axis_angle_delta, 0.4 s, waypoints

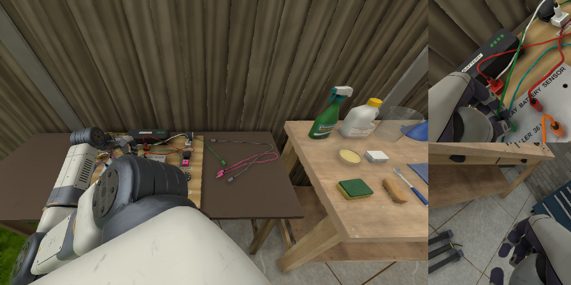R 392 -472 1091, 0 0 -100, 100 0 0, 6, tips 18 32 106, 18 62 108, 7 44 74, -10 40 66, -22 39 59. L 42 687 894, 5 -3 -100, -66 -75 -1, 0, tips 16 -44 124, 21 -59 127, 4 -53 126, -10 -43 56, -22 -42 51. Base. Head 58 43. Camera 93 68 1448, 38 62 -69, 85 -52 0

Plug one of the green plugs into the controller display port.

right position: 0.0 0.1 0.0; rotation: 0.92 -0.26 0.30 0.3; gripper: 0.7; thumb: 0.0 0.0 0.0; index: 0.0 0.0 0.0; middle: 0.0 0.0 0.0; ring: 0.0 0.0 0.0; little: 0.0 0.0 0.0
left position: 0.2 -0.1 -0.7; rotation: -0.90 -0.26 -0.35 0.7; gripper: 0.4; thumb: -0.4 0.9 0.0; index: 0.0 0.4 -0.1; middle: 0.2 0.2 -0.5; ring: 0.0 0.0 0.0; little: 0.0 0.0 0.0
base: 0.0 0.0 0.0
head: -0.1 0.0
